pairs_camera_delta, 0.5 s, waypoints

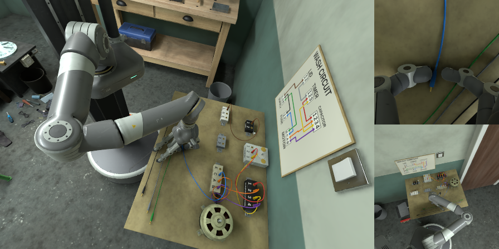R -23 120 821, -14 69 71, -91 20 -36, 14, tips 0 -20 157, 30 125 157, 0 18 160, -30 125 157. Base. Camera 760, 11 -53 -84

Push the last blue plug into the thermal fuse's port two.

position x=+0 y=+0 z=+1 rotation rx=+0.0 ry=+0.0 rz=+0.0 grip=-12 thumb thumb_x=+0 thumb_y=+5 thumb_z=+1 index index_x=+0 index_y=+0 index_z=+0 middle middle_x=+0 middle_y=-8 middle_z=+0 ring ring_x=+0 ring_y=+0 ring_z=+0 | base forward=+0 left=+0 turn_left=+0.1
